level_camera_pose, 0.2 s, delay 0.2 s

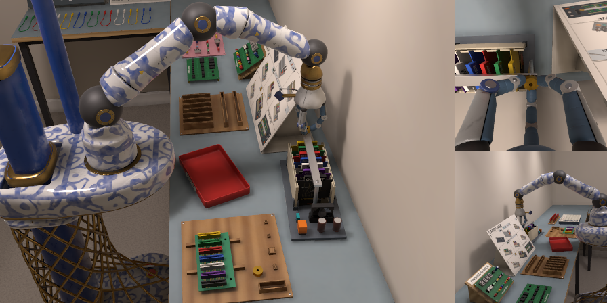R 216 860 1177, 0 100 0, 52 0 86, 19, tips 0 -19 145, 15 10 146, -13 8 145. Base. Camera 1003, -2 63 78, 100 3 0
R554715544500600500552500586019t500500500i500500500m500500500 B500500500

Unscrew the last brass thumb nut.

R554715544500600500463500593004t500510495i487489492m513492492
